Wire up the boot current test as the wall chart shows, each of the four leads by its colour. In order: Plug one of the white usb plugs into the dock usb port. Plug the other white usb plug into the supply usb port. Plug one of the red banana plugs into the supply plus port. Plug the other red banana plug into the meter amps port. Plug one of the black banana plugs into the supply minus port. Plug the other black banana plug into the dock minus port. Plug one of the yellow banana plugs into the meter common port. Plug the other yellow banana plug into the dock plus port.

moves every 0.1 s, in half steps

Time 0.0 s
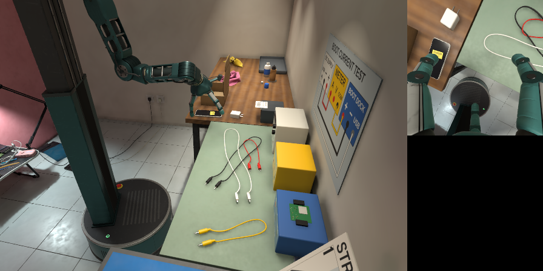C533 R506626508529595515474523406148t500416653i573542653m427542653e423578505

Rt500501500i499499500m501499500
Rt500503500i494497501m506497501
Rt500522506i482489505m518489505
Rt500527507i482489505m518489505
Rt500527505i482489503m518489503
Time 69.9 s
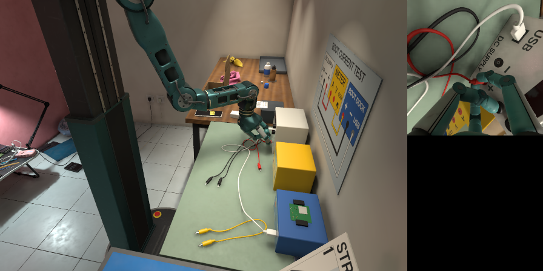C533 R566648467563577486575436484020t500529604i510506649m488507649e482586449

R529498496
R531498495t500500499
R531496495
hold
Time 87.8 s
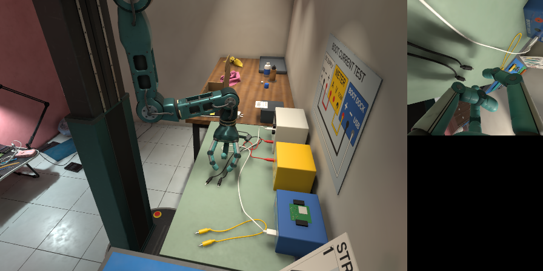C533 R516643419485576436482435426037t500529606i522513652m478513652e456591439

R490508493503514500500
R493504498502504499500
hold
R500500500500500500500
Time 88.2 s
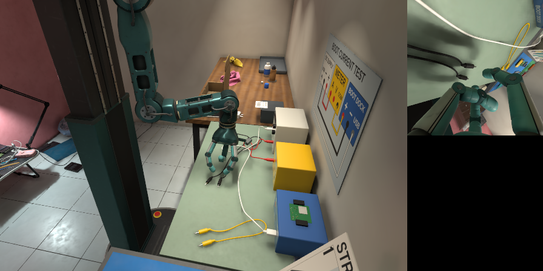C533 R514644418481577439477436427037t500529606i522513652m478513652e455591439

hold
hold
R503528498
R505552496
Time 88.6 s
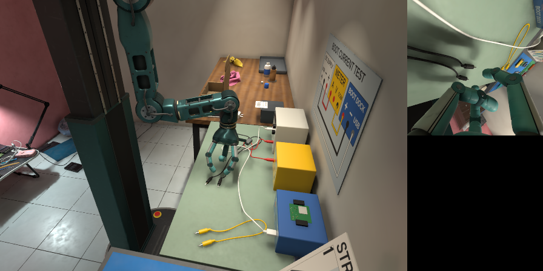C533 R515645418481577439477436427037t500529606i522513652m478513652e456591439

R504558495
R502546499
R500526500
hold
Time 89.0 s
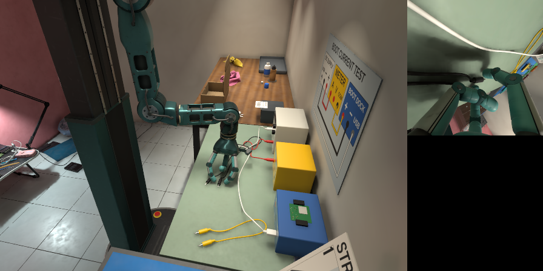C533 R515655418480576438477435427037t500529606i522513652m478513652e457591439

R500500500
hold
Ri492495501m508495501
Ri485491493m515491493
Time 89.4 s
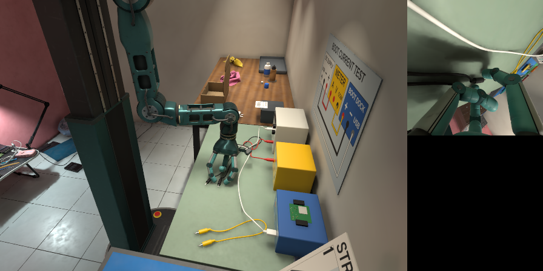C533 R515655418481576438477436427032t500529606i519511653m481511653e457591439

Ri484491492m516491492
Ri484491491m516491491
Ri485492490m515491490
hold
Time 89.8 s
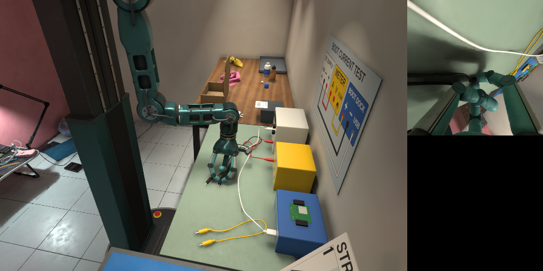C533 R515655418481576439477436427020t500529606i511506648m489506649e457591439

hold
Rt500500499
Rt500500498
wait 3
R505470506500494500500
R510442517497486500500
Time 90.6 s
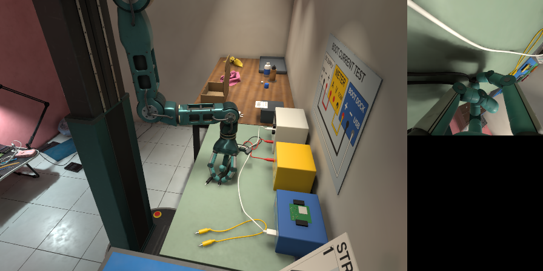C533 R516653418482577438478436427020t500529604i511506648m489506649e457591439

R525442541496468501500
R536464560494450502500
R546478573493440500500
R548482576493436500500
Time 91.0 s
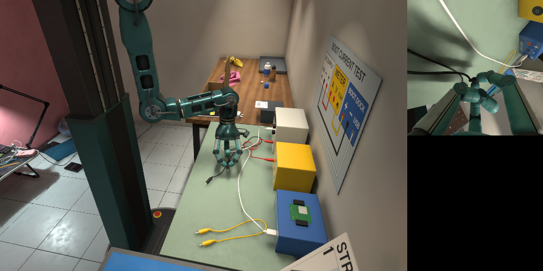C533 R523644429502574433501433426020t500529604i511506648m489506649e458591439

R548486576494436499500
R547490572497436500500
R547492572500436500500
R547492572501436502500
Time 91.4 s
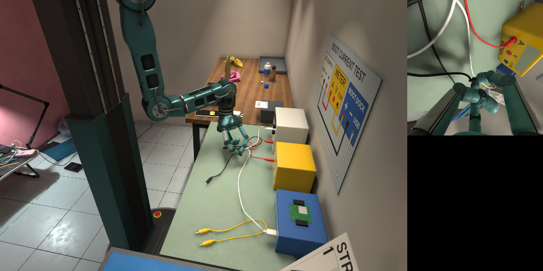C533 R534642444532572438533430436020t500529604i511506648m489506649e461591441

R547492572501438502500
R549492571504438502500
R551492570505436504500
R551496567504436505500
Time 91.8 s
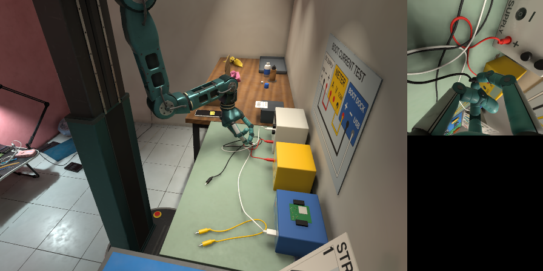C533 R545640459554573460559432456020t500529604i511506648m489506649e466590444

R550502565502438506500
R548506559502444506500
R545508541504460505500
R542508524502474503500
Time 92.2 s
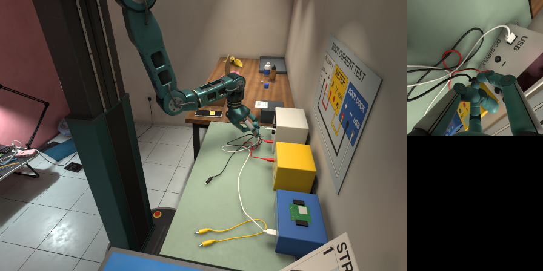C533 R556641471563576483574435481020t500529604i511506648m489506649e473589448

R526506508
R510502503
hold
hold
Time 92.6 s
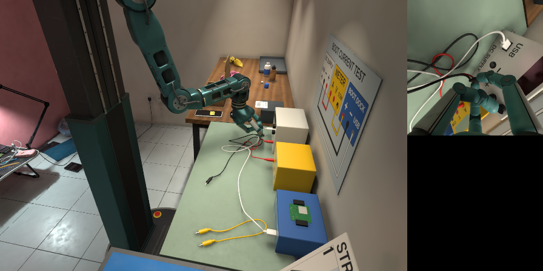C533 R559642473563577487575436485020t500529604i511506648m489506649e476588449

hold
R507508512
R515514524
R518516531
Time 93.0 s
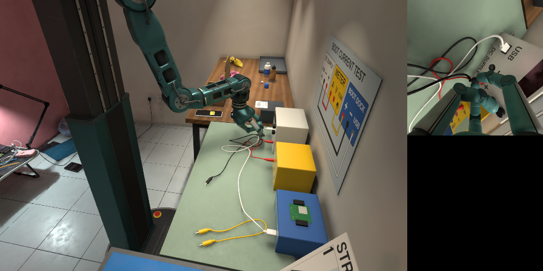C533 R560643475563577487575436484020t500529604i511506648m489506649e478587450

R518516531
R519512523
R521508512
R518504504
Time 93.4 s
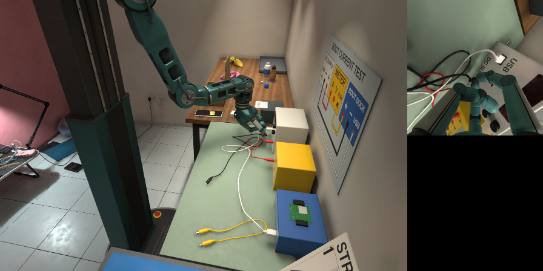C533 R564646480563577486575436485020t500529604i511506648m489506649e483585454

R513502501
R508500497
R508500497
R509500499
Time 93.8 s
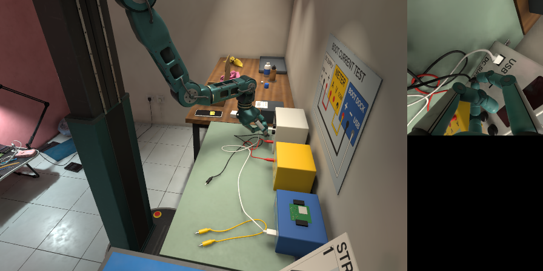C533 R567646479563577487575436485020t500529604i511506648m489506649e485584454

R509500499
hold
hold
hold
R506498501
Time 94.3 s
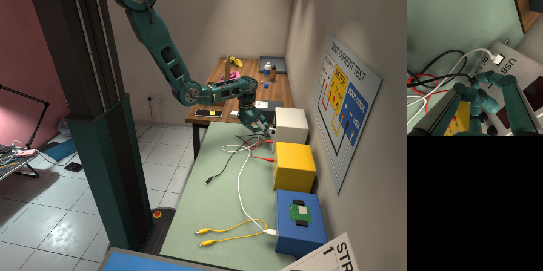C533 R567646479563577487575436484020t500529604i511506648m489506649e486584454

R507498500
R507498500
R509500499
R510500500
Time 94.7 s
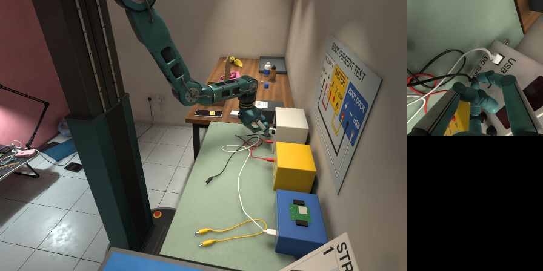C533 R568646479563577487575436484020t500529604i511506648m489506649e486584454

R512500499
hold
hold
hold
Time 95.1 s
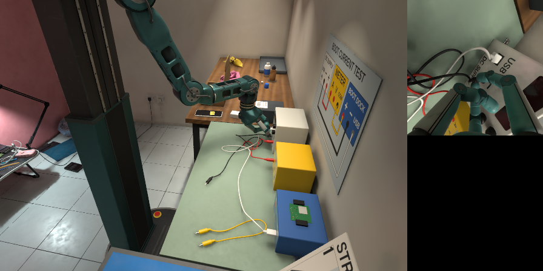C533 R569646479563577487575436484020t500529604i511506648m489506649e487584455

hold
Ri507504499m493504499
hold
Rt500500501i507504499m493504499
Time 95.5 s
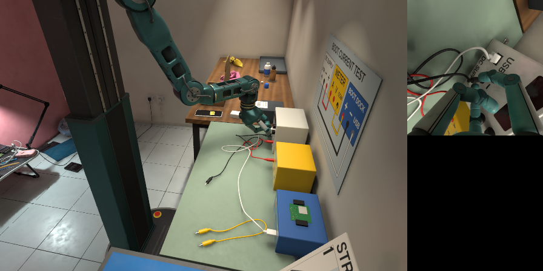C533 R569646479563577487575436484027t500529604i515509647m484509647e487583455

Ri508504501m492504501
Rt500500502i503502504m498501504
Ri498499503m502499503
Ri496498502m504498502
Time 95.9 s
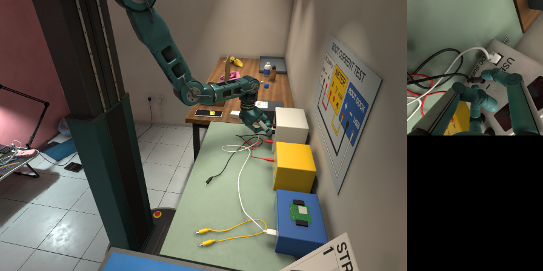C533 R569646479563577487575436484031t500529606i518511650m482511651e487583455

Ri498499502m502499502
hold
Ri500500502
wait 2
R496504501
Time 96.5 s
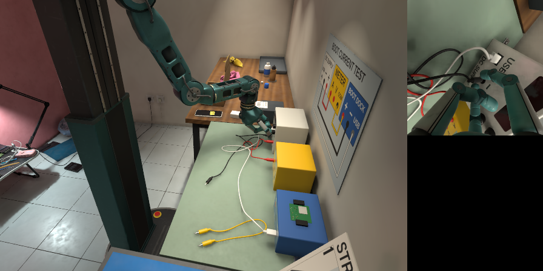C533 R569646479563577487575436484030t500529607i517510653m482510652e487583455

R493506500
R493504500
hold
hold
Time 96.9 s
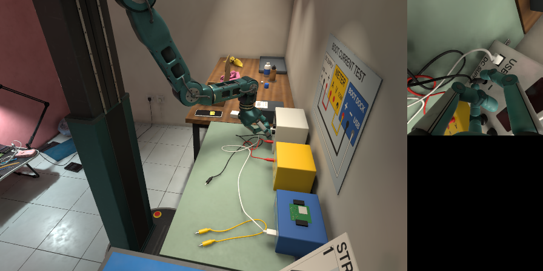C533 R568647479563577487575436484030t500529606i517510653m482510652e486584454

hold
Ri487493495m512493496
Ri484491491m516491491
Ri484491491m516491491
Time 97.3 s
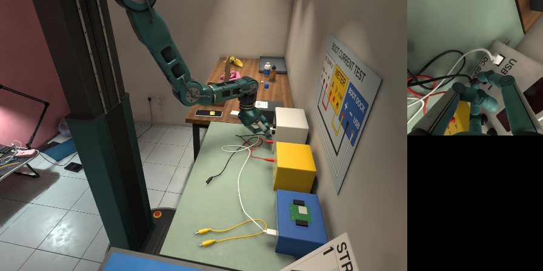C533 R568647479563577487575436484021t500529606i511507650m488507650e487584454

Ri485491490m515491490
Ri485491490m515491490
hold
Rt500500498
Rt500500497
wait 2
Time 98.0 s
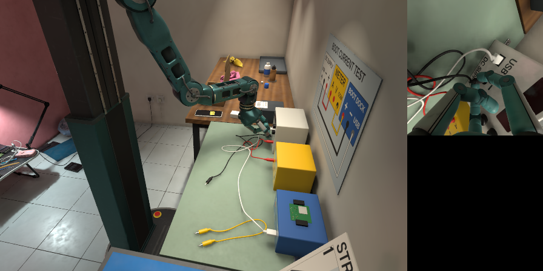C533 R568647479563577487575436484020t500529604i511506650m488507650e487584454

hold
R503500500
R509500499
R513500498
R516498498
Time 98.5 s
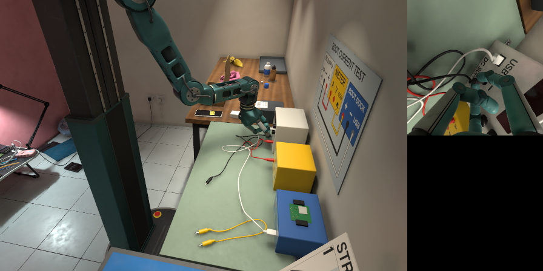C533 R569647479562577487575436485020t500529604i511506650m489507650e488583455

R520498497
R524498495
R526498496500502497500t500499500
R529498496
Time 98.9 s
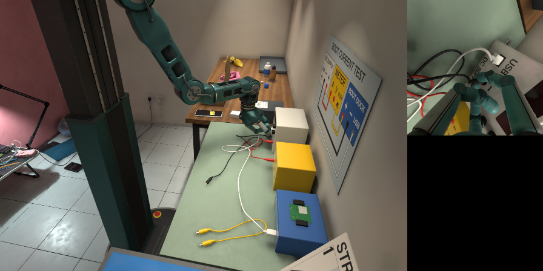C533 R570647479562577487576436485020t500529603i511506649m489507649e489583455

hold
R526498496
Rt500501501
hold
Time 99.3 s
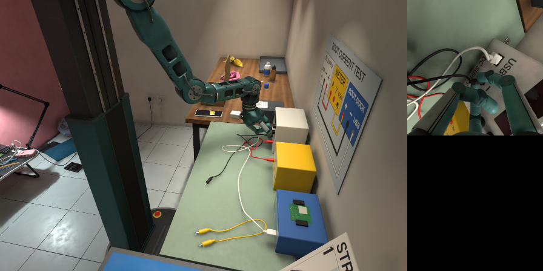C533 R571647479562577486575436484019t500528604i511506649m489507649e490582455

R518498497
R512498499
R504498499
R497500500
